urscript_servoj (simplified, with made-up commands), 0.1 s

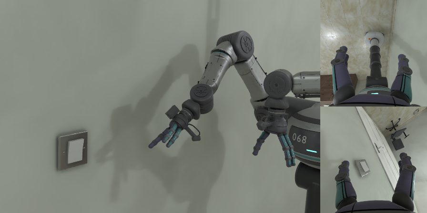R joints 152 14 11 107 55 16 -130, 467 -188 1212, 81 -1 -59, 26 90 34, 83, tips 0 -50 96, 8 49 97, -8 49 97. L joints 131 18 68 91 129 84 -27, 323 46 1214, 0 0 -100, 0 -100 0, 83, tips 0 50 96, 8 -49 97, -8 -49 97. Torso joints 465. Camera 1215 683 1530, -64 -75 -19, -76 64 4
right: servoj([2.6517, 0.2359, 0.1891, 1.8739, 0.9584, 0.2850, -2.2740])
right: rq_move(0)
right: set_thumb([0.000, -0.050, 0.096])
right: set_index([0.008, 0.049, 0.097])
right: set_middle([-0.008, 0.049, 0.097])
left: servoj([2.2839, 0.3130, 1.1877, 1.5882, 2.2438, 1.4633, -0.4653])
left: rq_move(0)
left: set_thumb([0.000, 0.050, 0.096])
left: set_index([0.008, -0.049, 0.097])
left: set_middle([-0.008, -0.049, 0.097])
set_torso([0.465])

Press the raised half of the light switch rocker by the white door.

right: servoj([2.5101, 0.3377, 0.3469, 1.7816, 0.7470, 0.5147, -2.1379])
